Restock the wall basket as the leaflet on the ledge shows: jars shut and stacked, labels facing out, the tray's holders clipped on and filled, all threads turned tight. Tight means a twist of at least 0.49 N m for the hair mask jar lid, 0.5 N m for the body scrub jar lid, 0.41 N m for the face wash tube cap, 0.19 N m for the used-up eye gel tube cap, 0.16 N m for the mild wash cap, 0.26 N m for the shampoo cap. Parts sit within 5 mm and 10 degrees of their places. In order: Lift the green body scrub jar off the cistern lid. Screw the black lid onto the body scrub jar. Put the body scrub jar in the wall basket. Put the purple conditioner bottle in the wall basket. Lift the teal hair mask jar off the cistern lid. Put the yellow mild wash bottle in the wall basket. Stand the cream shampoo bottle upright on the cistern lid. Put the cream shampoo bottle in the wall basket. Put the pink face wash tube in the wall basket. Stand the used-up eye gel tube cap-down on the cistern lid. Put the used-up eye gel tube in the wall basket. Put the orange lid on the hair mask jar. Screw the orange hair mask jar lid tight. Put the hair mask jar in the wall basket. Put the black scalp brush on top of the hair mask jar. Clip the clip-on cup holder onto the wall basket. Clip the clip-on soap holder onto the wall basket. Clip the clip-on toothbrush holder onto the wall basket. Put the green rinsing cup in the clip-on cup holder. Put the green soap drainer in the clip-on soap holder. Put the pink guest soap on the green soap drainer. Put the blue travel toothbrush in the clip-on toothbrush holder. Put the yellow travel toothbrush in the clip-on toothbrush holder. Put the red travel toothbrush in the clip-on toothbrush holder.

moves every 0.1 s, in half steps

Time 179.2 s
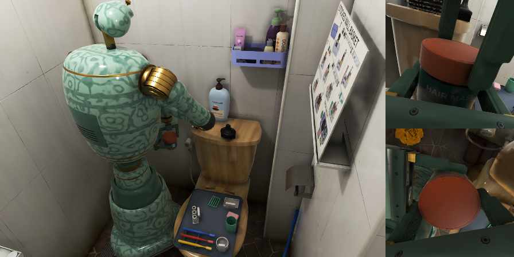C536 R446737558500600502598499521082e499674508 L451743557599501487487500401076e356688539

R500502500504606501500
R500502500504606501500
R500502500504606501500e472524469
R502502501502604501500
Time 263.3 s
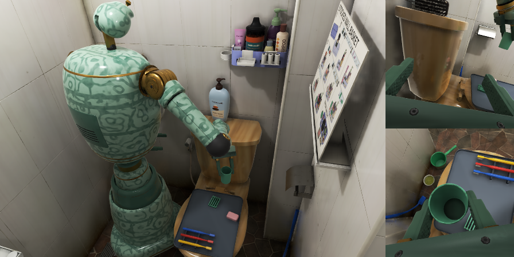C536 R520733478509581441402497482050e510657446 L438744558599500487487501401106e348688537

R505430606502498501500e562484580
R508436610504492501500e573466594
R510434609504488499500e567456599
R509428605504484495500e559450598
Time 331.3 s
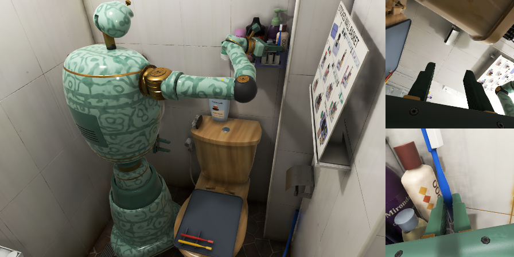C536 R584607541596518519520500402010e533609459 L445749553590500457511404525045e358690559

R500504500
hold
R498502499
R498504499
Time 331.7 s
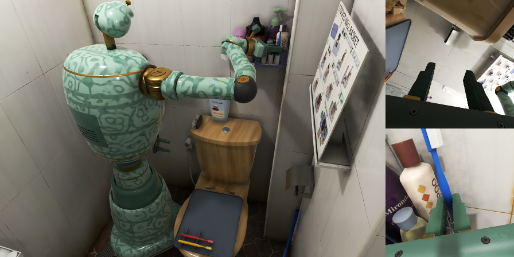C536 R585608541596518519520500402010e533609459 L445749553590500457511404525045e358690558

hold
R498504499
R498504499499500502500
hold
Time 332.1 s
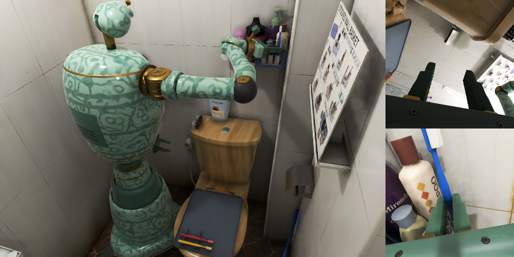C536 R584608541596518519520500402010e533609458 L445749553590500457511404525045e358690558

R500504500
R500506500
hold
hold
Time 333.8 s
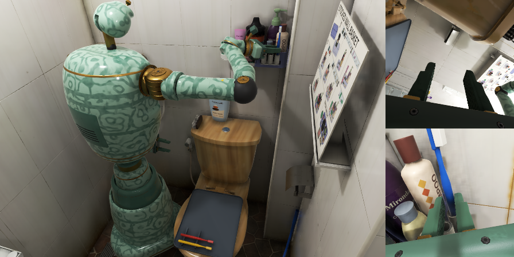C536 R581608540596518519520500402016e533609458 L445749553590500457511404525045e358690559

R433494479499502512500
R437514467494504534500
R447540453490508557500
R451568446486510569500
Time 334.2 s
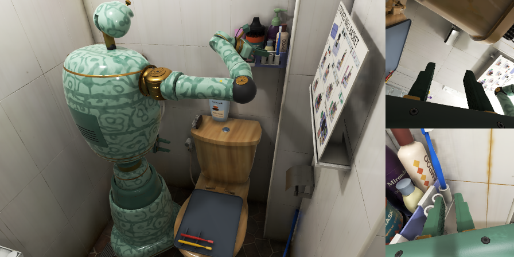C536 R569610535592534517518501402016e532608456 L445749553590499457511404525045e358690559

R449592446486508571507
R452610451485508566500
R453620455483510558500
R456624458484510547500
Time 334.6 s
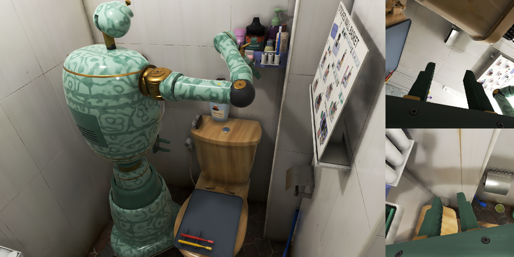C536 R558634523563578504511496401023e530609451 L445749553590500457511404525045e358690559

R459620463485508539500
R461620464486508535500
R461620464487508532500
R461618462486508525500
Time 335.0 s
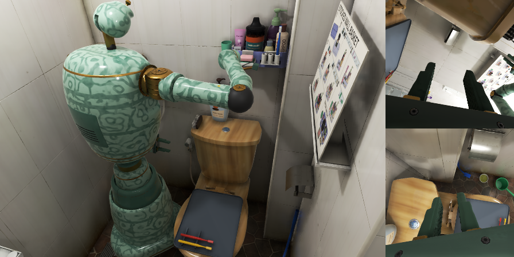C536 R550660515541591491507487401023e528611447 L445749553590500457511404525045e358690559

R461614462487510523500
R459614461488510521500
R460610459488510519500
R457608454489510518500
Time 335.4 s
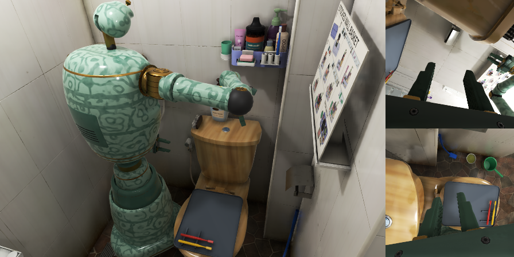C536 R542682508527595481503480402023e528614447 L445749553590500457511404525045e358690559

R455606454491512516500
R452604451491512516500
R451602446491512516500
R448598443492512514500
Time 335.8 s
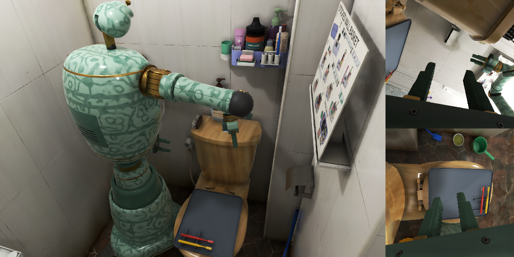C536 R531708496511595471497471404023e529618449 L445749553590500457511404525045e358690558

R446596441492514512500e508518517
R445594438494514513500
R443590438494514513500
R438588432494512513500
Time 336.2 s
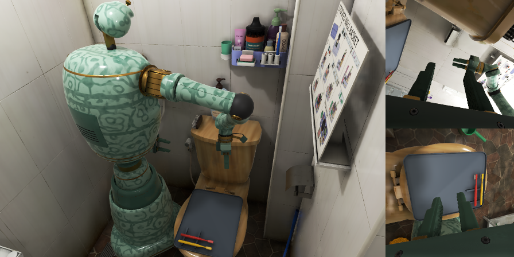C536 R519729482498594465490465407023e530623454 L445749553590500457511404525045e358690559

R438584432497512512500
R436582432499512510500
R436580434500512508500
R436578432500510506500
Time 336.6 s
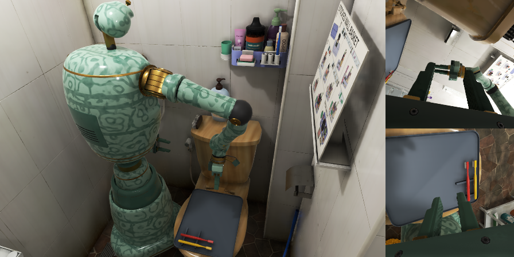C536 R505747468488592463485462409023e530632457 L445749553590500457511404525045e358690558

R435578429502510507500
R433576429503510505500
R433574431503508503500
R433574431502506499500
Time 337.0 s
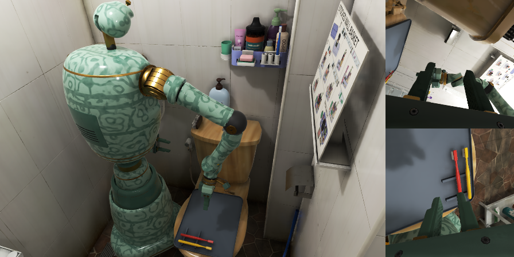C536 R491764452482592465480462410023e525646460 L445749553590500457511404525045e358690559

R435576431504506495500
R435572436505504491500
R441566444504502487500
R456550456502502486500
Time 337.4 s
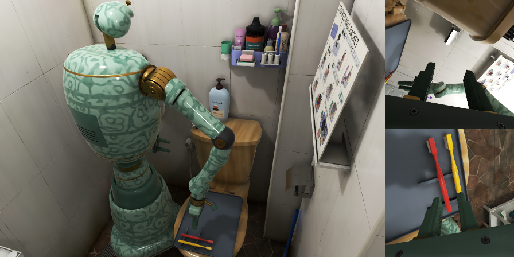C536 R477780439486594468475465410023e513661457 L445749553590500457511404525045e358690559

R473532471501500490500
R485516485502500494500
hold
hold
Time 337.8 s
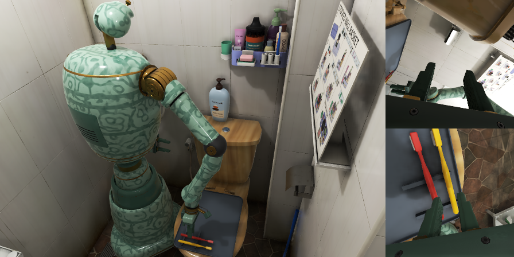C536 R473784434490595469472468410023e507666454 L445749553590500457511404525045e358690558

hold
hold
R499512496
R498524491500498500500
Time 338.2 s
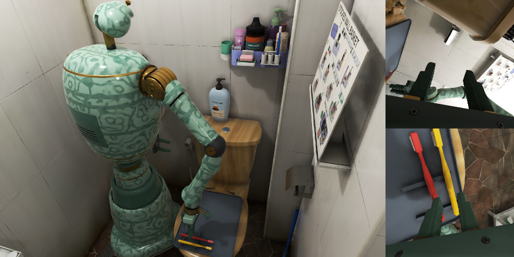C536 R473786434490595469472468409023e506666454 L445749553590500457511404525045e358690559

R497532489
R495536488
R495536488
R497532489
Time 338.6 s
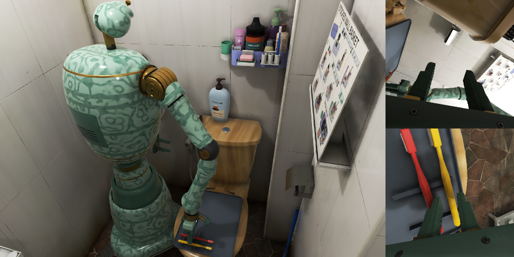C536 R472793432491595469473468409023e500672456 L445749553590500457511404525045e358690558

R496526491
R498520493
R499510496
hold
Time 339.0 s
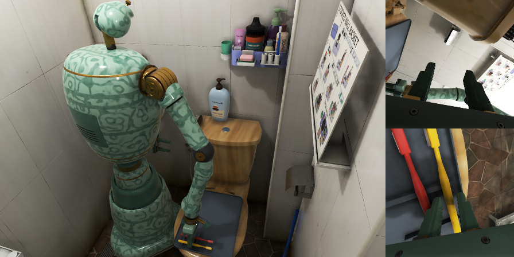C536 R472798430491595469473468409023e495676458 L445749553590500457511404525045e358690558

hold
R500500500500500500476
hold
hold
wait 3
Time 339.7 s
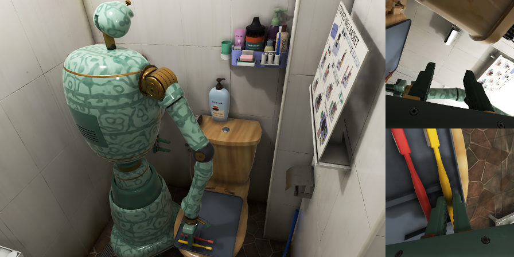C536 R472798430491595469473468409010e495676458 L445749553590500457511404525045e358690559

R500480500 L500500500519500491500
R499458504 L500500500538500484500
R500436523500500494500 L498500499550500477500
R498424551499500487500e555450483 L498500499558500473500e507500481
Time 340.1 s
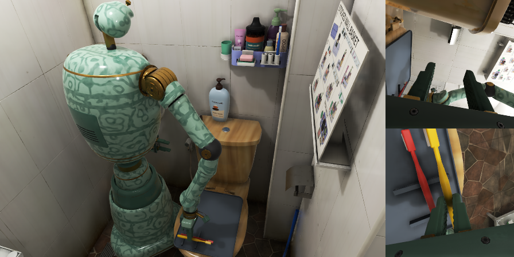C536 R471787433494595469472468409010e502670454 L444749553590500457498400496045e358690558

R495428582502502486500 L498500499565498471500
R492442600503504490500 L500500500570498468500
R489454611504504493500 L501500498577500464500
R488460615504502495500 L498500499584500462500
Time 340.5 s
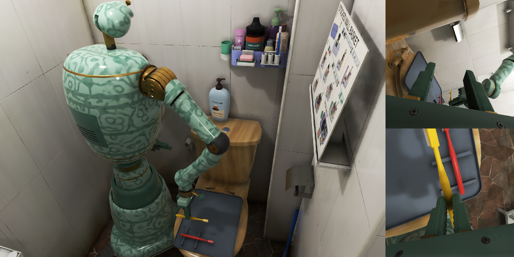C536 R470775455499596471468472409010e510664455 L444749552591500457474420446045e360690554

R485464618505500497500 L498498499586500460500
R485466618504498499500 L500500500589498459500
R487468617505498497500 L500500500589498459500
R487466619505498497500e503518555 L501500498589500459500
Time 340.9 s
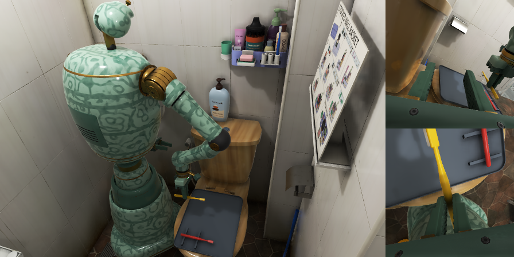C536 R467768480501597475468476408010e511666463 L444749552591499458459480411045e362690551

R488466619503496497500 L498500499588500461500
R491466618503496497500 L500500500586500462500
R491468616503496497500 L501500498581500463500
R493466617503496497500 L499500498575500465500
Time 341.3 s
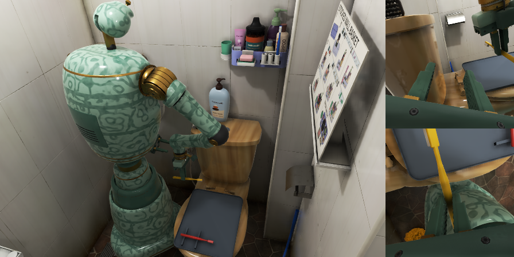C536 R465761505504597477471479407010e511669476 L444749552591500458463546420045e363690549

R495466619503496497500 L498500499569500470500
R497466618 L500500500562500472500
R498466616502502501500 L500500500553500476500
R495468613501508504500 L500498500543500479500
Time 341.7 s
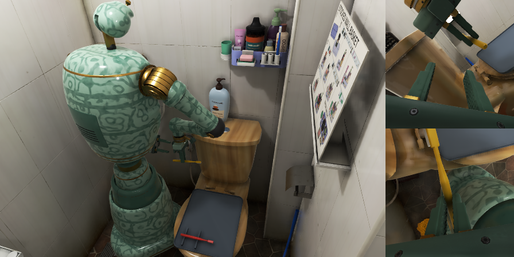C536 R465753530505597478471481406010e509672492 L444749552591500458476582448045e365690548

R483474603498520514500 L500498500526500489500
R470480589495528524500 L500500500509500496500e493500502
R456488564497520518500
R447494541500508508500
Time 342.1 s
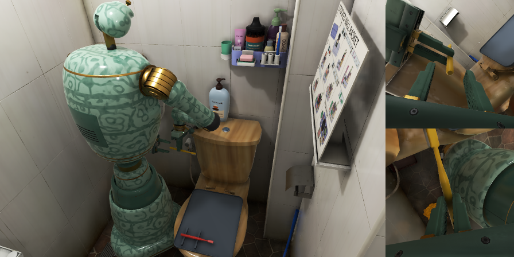C536 R457750547490596476460474412010e505672504 L444749552591500458479587455045e364690548

R452498522
R465500515
R481500507
hold
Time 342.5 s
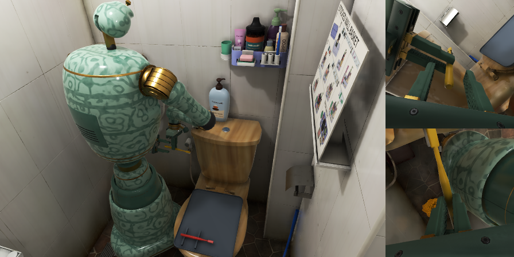C536 R451750550490597476460474412010e500674509 L444749552591500458479587455045e364690548

hold
hold
L497500503500498500479
L496502505500498500460
L497502503500500500460
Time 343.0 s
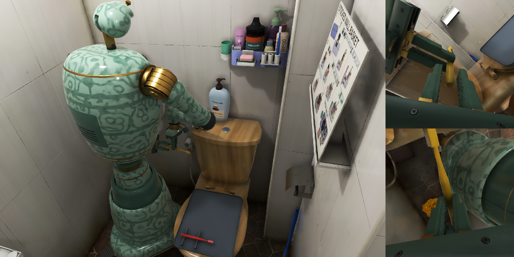C536 R451750550490597476460474412010e500674509 L444750553591500459479586454011e364690548

hold
hold
R500500500500500500523
hold
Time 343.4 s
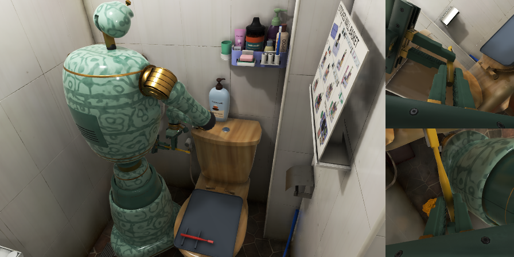C536 R451750550490597476460474412028e500674509 L444750553591500458479587454011e364690549

hold
L500500500
R500498500502500501500 L500500500498500501500
R500500500512500503500 L500498500481500509500
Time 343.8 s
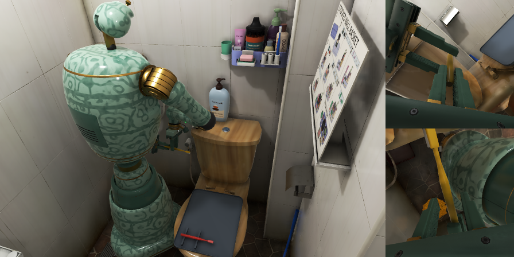C536 R451750550490597476460474412033e500674509 L444750553591500458479586454011e364690549

R501502498522500504500 L501498498460500517500
R501502498532498505500 L501500498438500528500
R502502501538500507500 L500500500422500534500
R502502501540500507500 L498500499414500538500
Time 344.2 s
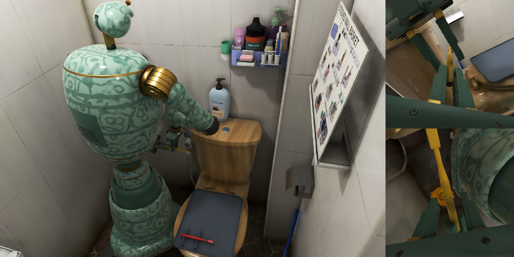C536 R451750550486599494461489409033e504674498 L444750553591500458467561428011e363690550

R500502500540500507500 L498498499414500540500
R499500502540500505500 L500498500414500538500
R501500502540500505500 L500498500414498538500
R502500501534500506500 L499500502414498540500
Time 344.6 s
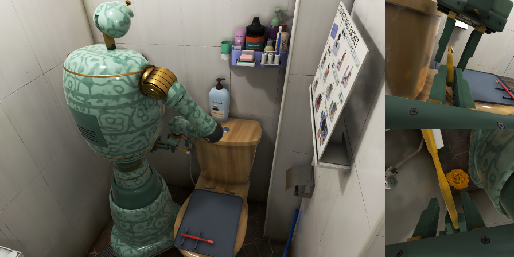C536 R451751550481595525460516410033e507674485 L444750553591500459459486410011e361690551

R500500500524500503500 L500500500414500538500
R500500500514500502500 L500498500414500538500
L500498500416500538500
L500500500428500531500
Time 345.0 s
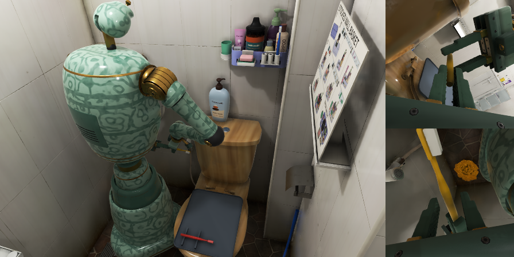C536 R452751550479591536460526412033e507673479 L444750553591500459470432433011e359690553

L500500500448500522500
L500500500471500513500
L498500499491500504500
hold
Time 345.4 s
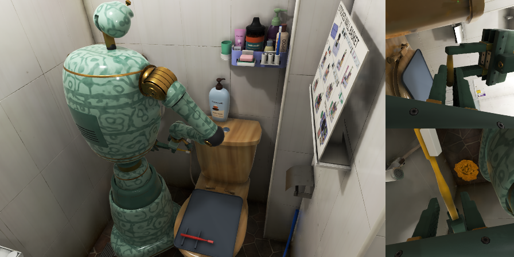C536 R451751550479591536460526412033e507673479 L444750553591500459481410459011e359690554

R500500500500500500466 L500498500500500500500
hold
hold
hold
hold
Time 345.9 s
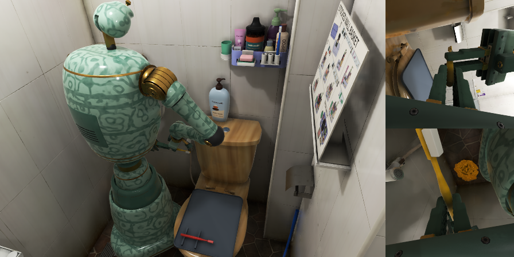C536 R451751550479591536460526412010e507673479 L444750553591500458482410460011e359690555

hold
L500500500500498500534
hold
hold
hold
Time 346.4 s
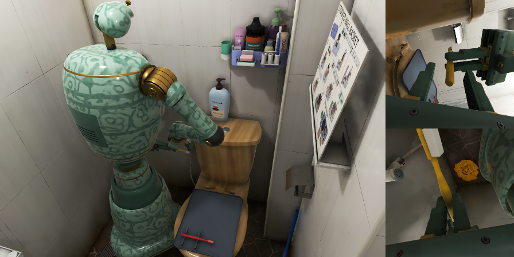C536 R451751550479591536460526412010e507673479 L444750553591500459482410459045e359690554

R508500494
R525500486
R544494477
R559484469498496499500
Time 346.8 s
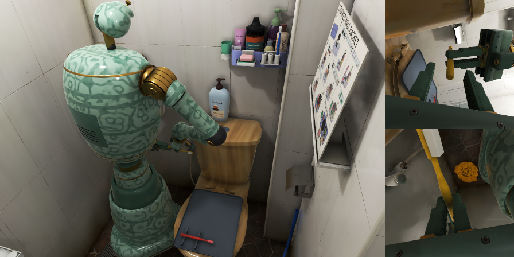C536 R457751548479591536460526412010e510671477 L444750553591500459482410459045e359690554

R567464461496492499500
R568438453492486500500
R572420454488482499500
R574416459487482496500
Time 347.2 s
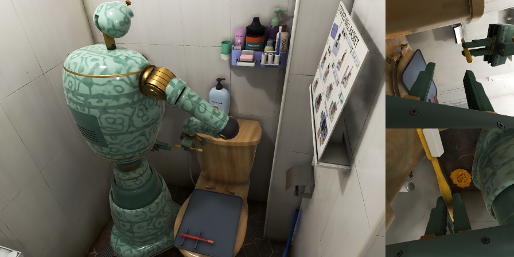C536 R472739539477593529468521408010e523655470 L444750553591500459482410459045e359690554

R579416464487482494500
R584416470488484492500
R586416477488486490500
R586416483491488489500
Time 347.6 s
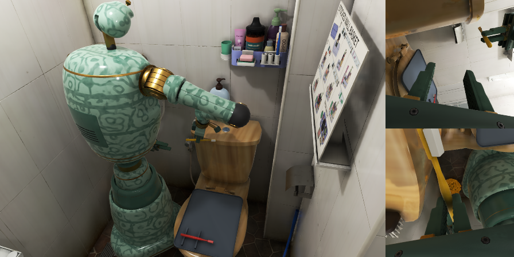C536 R489721532480596519480515403010e530637463 L444750553591500459482410459045e359690554

R589416488491490487500
R588416490492492485500
R587412494493492481500
R585410495495492480500
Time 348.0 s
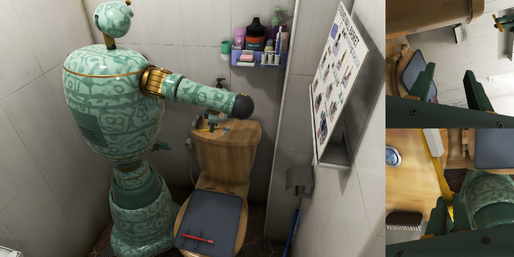C536 R508703530490599513488512401010e531624457 L444750553591500459482410459045e359690554

R584406497495494480500
R582404497496496478500
R578402497497496474500
R574398496498496472500
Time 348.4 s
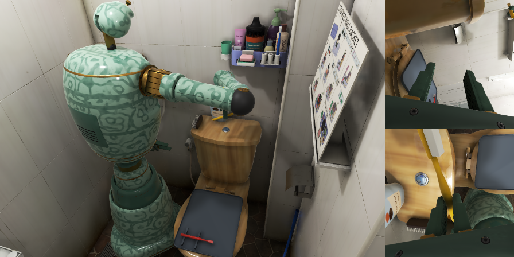C536 R523686529503599511493511401010e530616452 L444750553591500459482410459045e359690554

R570394495500498473500
R566390494500498471500
R562388493501498469500
R559388492501496467500
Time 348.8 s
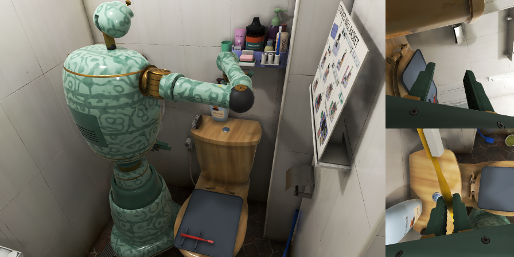C536 R540660528526596511499512401010e529612449 L444750553591500459482410459045e359690554

R555386491503496468500
R553384490504496466500
R551380490503496461500
R550378492503496459500
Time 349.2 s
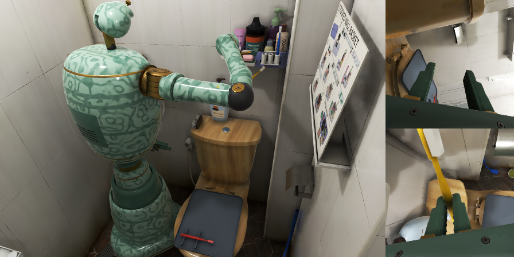C536 R551636526548586515506514401010e528609448 L444750553591500459482410459045e359690554

R551378498504494457500
R553378505503494455500
R557380519502494451500e518494532
R563388535500492444500e517494540 Le501500504
